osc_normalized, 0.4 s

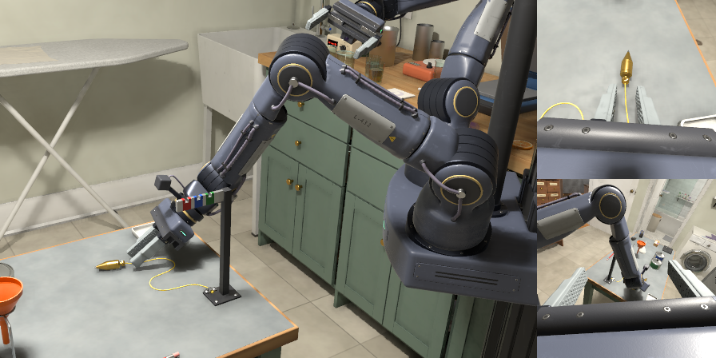R 327 -48 423, 38 90 -22, 89 -28 36, 110. L 659 252 20, 65 42 -64, 54 -84 0, 26. Camera 227 1261 689, 15 -90 -41, -98 -19 5

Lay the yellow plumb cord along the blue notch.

[0.000, 0.000, 0.000, 0.000, 0.000, 0.000, -1.00, -0.001, -0.006, -0.034, 0.000, 0.000, 0.000, 0.53]
